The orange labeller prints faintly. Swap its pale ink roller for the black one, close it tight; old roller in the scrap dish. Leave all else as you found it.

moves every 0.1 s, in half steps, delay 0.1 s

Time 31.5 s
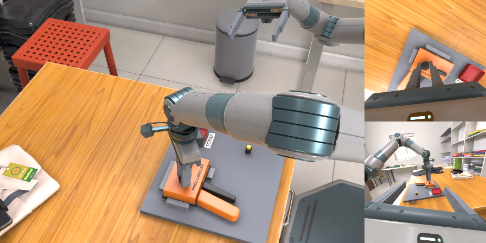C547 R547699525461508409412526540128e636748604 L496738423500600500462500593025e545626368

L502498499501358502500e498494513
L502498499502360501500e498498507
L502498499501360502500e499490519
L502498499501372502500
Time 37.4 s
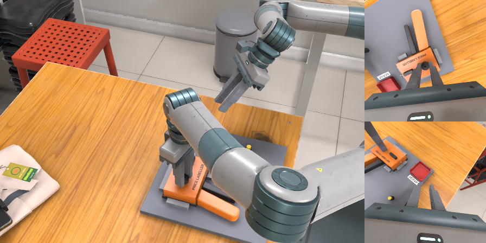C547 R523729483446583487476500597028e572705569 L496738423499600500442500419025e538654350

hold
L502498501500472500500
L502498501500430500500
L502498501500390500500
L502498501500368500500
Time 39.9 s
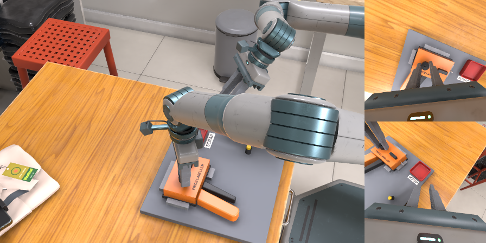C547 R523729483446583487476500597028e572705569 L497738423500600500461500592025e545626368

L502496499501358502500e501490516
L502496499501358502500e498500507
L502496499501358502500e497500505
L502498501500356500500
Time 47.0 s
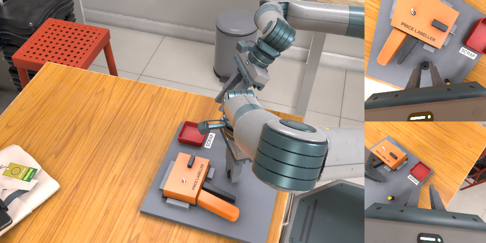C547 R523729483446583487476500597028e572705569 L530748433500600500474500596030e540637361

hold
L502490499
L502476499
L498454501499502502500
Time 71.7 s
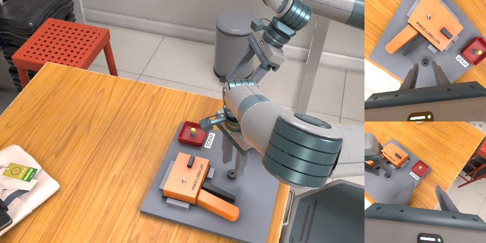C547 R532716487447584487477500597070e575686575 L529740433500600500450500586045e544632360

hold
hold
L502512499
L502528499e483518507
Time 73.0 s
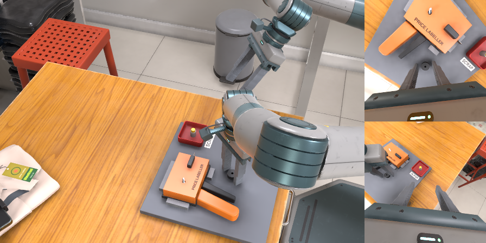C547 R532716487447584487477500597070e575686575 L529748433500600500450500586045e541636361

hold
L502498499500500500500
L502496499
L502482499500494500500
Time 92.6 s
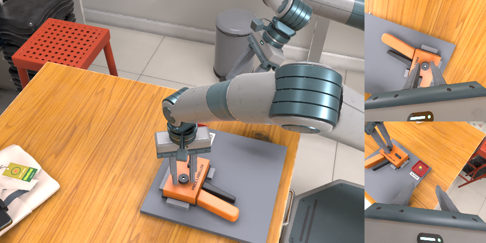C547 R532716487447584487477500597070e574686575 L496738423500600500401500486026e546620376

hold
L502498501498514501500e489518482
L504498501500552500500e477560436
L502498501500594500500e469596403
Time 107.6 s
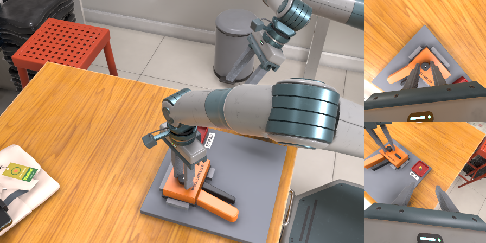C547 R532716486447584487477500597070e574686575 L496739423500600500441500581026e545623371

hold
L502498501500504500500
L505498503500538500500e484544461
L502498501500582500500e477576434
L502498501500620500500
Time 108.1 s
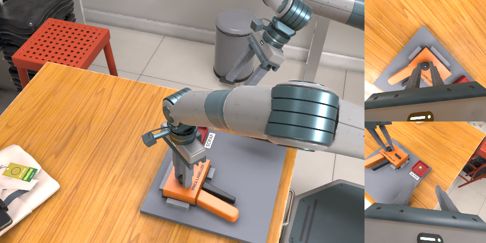C547 R532716487447584487477500597070e574686575 L496739423500600500448500585026e545624370

L502498501502642499500e479576442
L502498501500650500500
L502498501500654500500
L502498501500652500500
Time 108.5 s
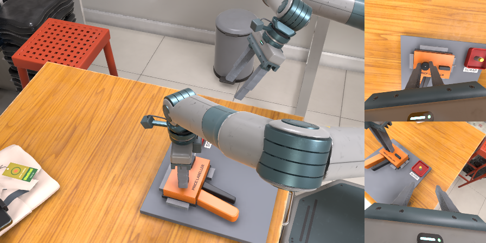C547 R532716486447584487477500597070e575686575 L496739423500600500518500598026e542635360

L502498499500648500500
L502498499500646500500
L502498499500648500500
L502498499500652500500
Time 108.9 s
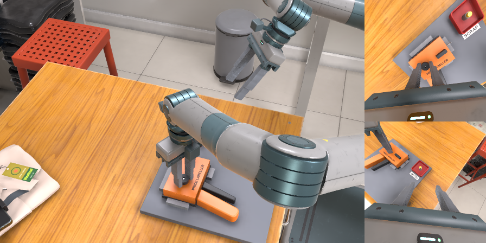C547 R532716487447584487477500597070e575686575 L496739423500600500582500557026e541641356

L502498501500654500500
L502498501500654500500e490534488
L502498501500654500500
L502498501500656500500
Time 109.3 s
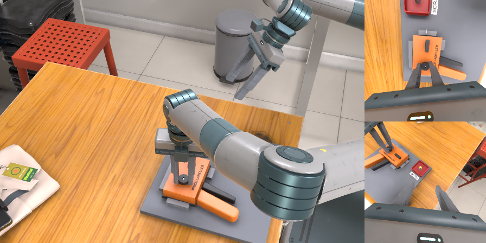C547 R532716486447584487477500597070e575686575 L496739423500600500598500479026e540645354

L502498501500656500500e490530493
L502498501498656501500
L502498501498656501500
L502498501500656500500e492528494
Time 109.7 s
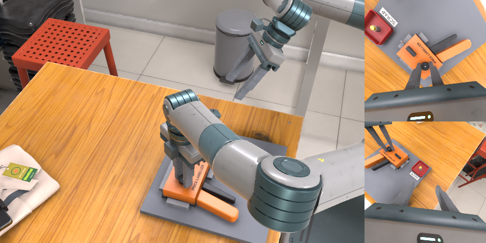C547 R532716486447584487477500597070e575686575 L496739423500600500551500414026e539650352

L502498501500654500500
L502498501500628500500
L502498501500584500500
hold
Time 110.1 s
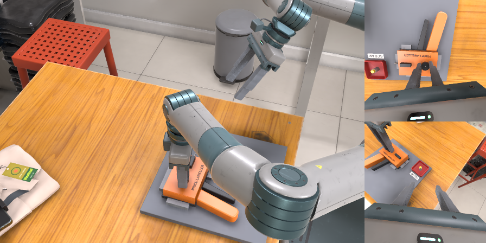C547 R532716486447584487477500597070e575686575 L496739423500600500479500402025e538653351

hold
hold
hold
L502498501500506500519
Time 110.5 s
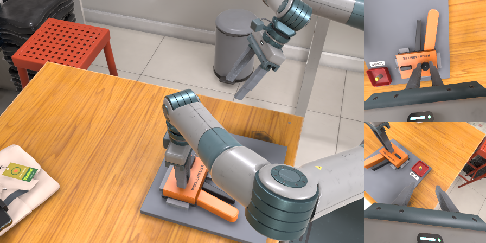C547 R532716486447584487477500597070e575686575 L496739423500600500469500405025e538653351

hold
hold
hold
hold
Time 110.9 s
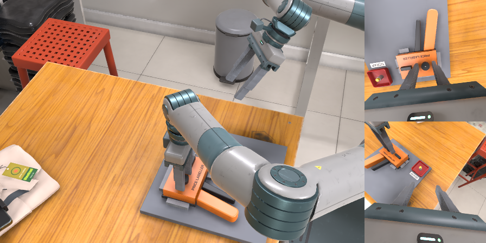C547 R532716487447584487477500597070e575686575 L496739423500600500467500406044e538654351

L502488499
L502472499e504478507
L503448497501498502503e514464504
L508424491501494504510
L516418477500484508500
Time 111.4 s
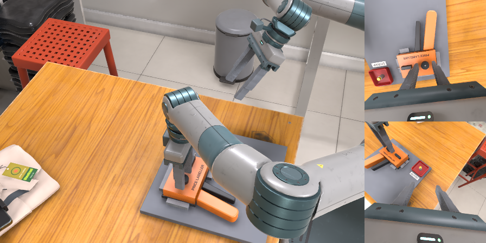C547 R532716486447584487477500597070e575686575 L496735423500600500467500406054e540649350

L525428457501472512508
L531444443503462516500
L535456434503456518508
L537464429503454518500
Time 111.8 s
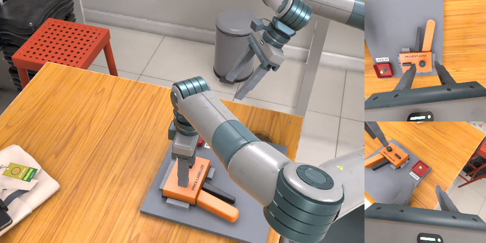C547 R532716487447584487477500597070e575686575 L499725418494600501478500402062e546647344

L537466429503452518507
L539468426503452518500
L537468427504452520508e558550429
L539468426504452520500e556558434
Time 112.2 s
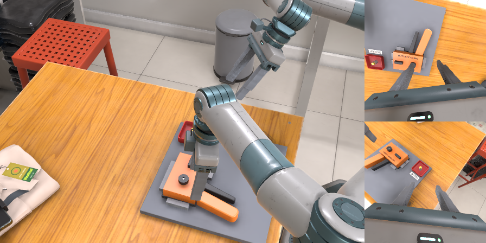C547 R532716487447584487477500597070e575686575 L505719405483599500506501400085e559653329

L539468426503452518505
L536470431503456516500
L531474441502462514500
L523480458501472510500
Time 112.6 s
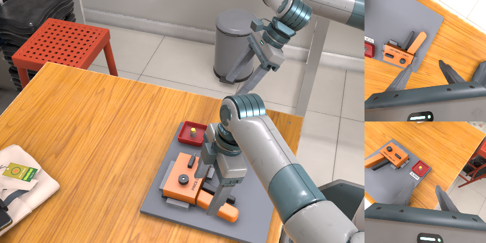C547 R532716486447584487477500597070e575687575 L510715395475597498528505404090e565660321

L514488477500484506500
hold
L505496496
hold
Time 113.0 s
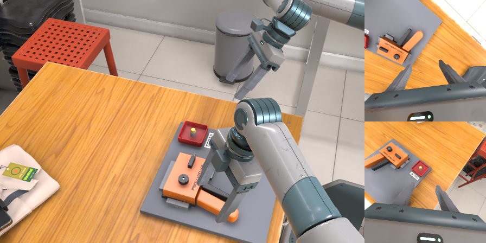C547 R532716487447584487477500597070e575686575 L512713389470595495539507408090e568665318

hold
hold
hold
hold
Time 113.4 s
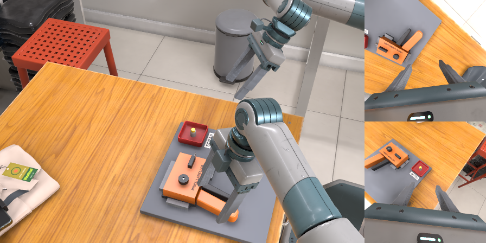C547 R532716486447584487477500597070e575686575 L512713389471595495539507408090e569665318

hold
hold
hold
hold
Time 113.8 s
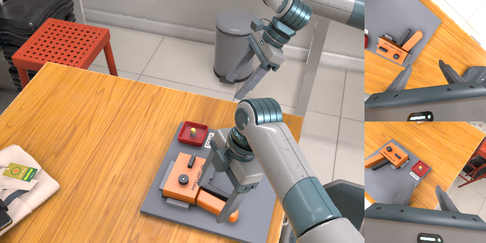C547 R532716486447584487477500597070e575686575 L512713389471595495539507408090e569665318

hold
hold
hold
hold
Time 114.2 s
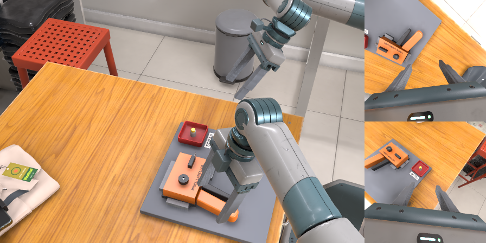C547 R532716486447584487477500597070e575686575 L512713389471595495539507408090e569665318

done
